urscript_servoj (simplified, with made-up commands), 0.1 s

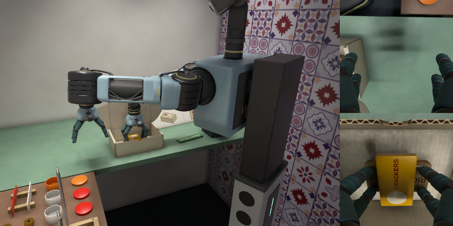R joints 81 -10 -107 53 92 -72 -2, 486 90 42, 1 0 -100, 39 92 0, 67, tips 19 -42 131, 19 41 131, -19 41 131, -19 -41 131. L joints 98 54 -111 88 95 -75 -80, 522 305 126, 0 0 -100, 40 92 0, 112, tips 19 66 131, 19 -66 132, -19 -66 131, -19 67 131. Torso joints 715. Base. Camera -352 768 607, 62 -69 -37, -74 -67 1
right: servoj([1.4196, -0.1820, -1.8720, 0.9262, 1.6060, -1.2596, -0.0400])
right: rq_move(102)
right: set_thumb([0.019, -0.042, 0.131])
right: set_index([0.019, 0.041, 0.131])
right: set_middle([-0.019, 0.041, 0.131])
right: set_ring([-0.019, -0.041, 0.131])
left: servoj([1.7147, 0.9341, -1.9374, 1.5355, 1.6647, -1.3167, -1.4034])
left: rq_move(0)
left: set_thumb([0.019, 0.066, 0.131])
left: set_index([0.019, -0.066, 0.132])
left: set_middle([-0.019, -0.066, 0.131])
left: set_ring([-0.019, 0.067, 0.131])
set_torso([0.715])
set_base([0.000, 0.000, 0.0000])

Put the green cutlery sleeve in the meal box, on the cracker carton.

right: rq_move(92)
right: set_thumb([0.019, -0.043, 0.130])
right: set_index([0.019, 0.044, 0.131])
right: set_middle([-0.019, 0.044, 0.131])
right: set_ring([-0.019, -0.044, 0.131])
left: rq_move(1)
left: set_ring([-0.019, 0.066, 0.131])
set_base([0.000, 0.000, 0.0003])
